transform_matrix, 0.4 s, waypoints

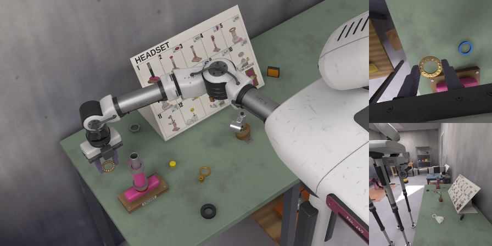R 746 373 87, 1 0 -100, 1 -100 0, 41. Base. Camera -290 649 1398, 59 -31 -75, -56 -83 -9
matrix: 1.000 0.013 0.008 0.746 0.013 -1.000 0.000 0.373 0.008 0.001 -1.000 0.087; gripper: 0.041
base: 0.000 0.000 0.000

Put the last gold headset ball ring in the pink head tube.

matrix: 1.000 0.013 0.003 0.678 0.013 -1.000 -0.004 0.339 0.003 0.004 -1.000 0.215; gripper: 0.031
